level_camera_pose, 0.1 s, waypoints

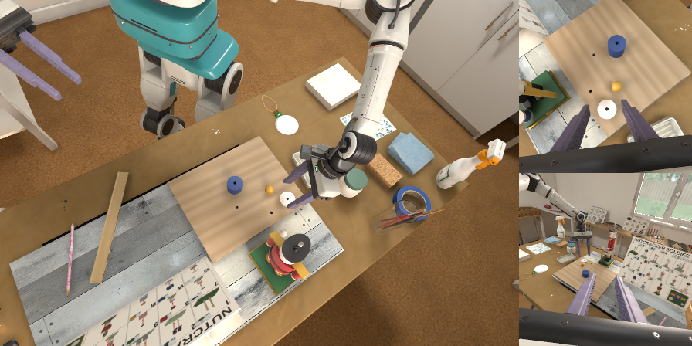R -337 464 392, 80 40 -45, -49 0 -87, 40. L 170 719 283, -34 94 -4, -9 0 100, 65. Base. Camera 801, 10 90 43, 99 -11 0
R416616348580540455451500413040 L542680321466594496491500600065 B500500500

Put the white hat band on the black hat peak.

L542682321466594496491501600065
